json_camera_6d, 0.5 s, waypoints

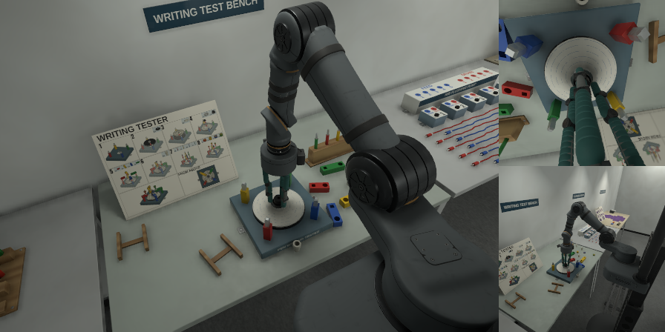R 92 100 938, 6 75 66, -48 60 -64, 37. Base. Camera 786, -7 -75 -66
{"arm": {"position": [0.092, 0.100, 0.938], "rotation": [0.872, 0.279, -0.402, -0.485, 0.599, -0.637], "gripper": 0.037}, "base": [0.000, 0.000, 0.000]}

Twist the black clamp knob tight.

{"arm": {"position": [0.092, 0.100, 0.939], "rotation": [0.841, -0.397, 0.368, 0.537, 0.527, -0.659], "gripper": 0.037}, "base": [0.000, 0.000, 0.000]}
